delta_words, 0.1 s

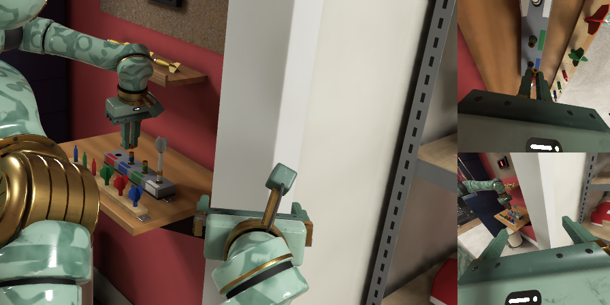R 60 352 644, 1 17 99, 100 0 -1, 110. L -191 525 1239, -5 98 19, -82 6 -57, 11. Base. Camera 616, 4 39 92, 100 -9 0

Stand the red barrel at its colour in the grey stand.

R right 0 L left 11 near 2 tipnear 7 ccw 2 tipright 6 close 11 B500500500
